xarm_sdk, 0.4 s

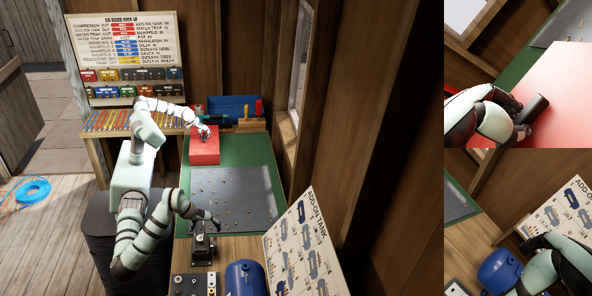R 385 -402 358, 0 0 -100, 100 0 0, 81, tips 13 -10 103, 18 89 104, 3 90 105. L 385 554 102, 3 0 -100, -100 8 -3, 10, tips 13 -28 104, 20 -51 106, 5 -50 105. Base. Camera 424 -1234 1359, 3 80 -60, 100 -6 -2
right.set_servo_cartesian([384.9, -401.5, 358.4, 180.0, -0.3, 90.0])
right.set_gripper_position(850)
right.move_thumb(12.7, -10.4, 103.3)
right.move_index(17.8, 89.0, 104.3)
right.move_middle(3.4, 89.7, 105.3)
left.set_servo_cartesian([384.8, 554.5, 102.1, -178.3, 0.2, -94.4])
left.set_gripper_position(110)
left.move_thumb(13.2, -27.6, 103.8)
left.move_index(20.1, -50.9, 105.6)
left.move_middle(4.6, -50.4, 105.2)
base.move(0.0, 0.0, 0.0)

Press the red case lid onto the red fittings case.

right.set_servo_cartesian([387.6, -397.6, 359.7, 180.0, -0.1, 89.9])
right.move_thumb(12.6, -10.3, 103.3)
left.set_servo_cartesian([384.3, 555.3, 105.3, -178.5, 0.0, -94.5])
left.set_gripper_position(0)
left.move_thumb(14.2, -38.6, 100.8)
left.move_index(19.1, -43.9, 103.6)
left.move_middle(4.3, -40.7, 100.3)
base.move(0.1, 0.0, 0.0)
